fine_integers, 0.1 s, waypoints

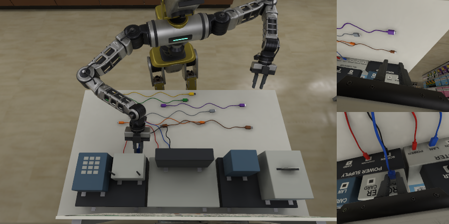R 561 -301 939, 56 -17 -81, 22 97 -5, 17. L 358 367 979, 56 -20 -80, 35 94 0, 28. Base. Camera 837 -203 1864, -43 8 -90, 20 98 -1
56144,-30131,93885,2568,25102,-1506,1693,35805,36697,97875,4449,24713,-1412,2792,0,0,0

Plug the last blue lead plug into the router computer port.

56581,-30239,93799,2565,23609,-748,0,35878,36783,97807,4407,24752,-1418,2792,-3,0,6
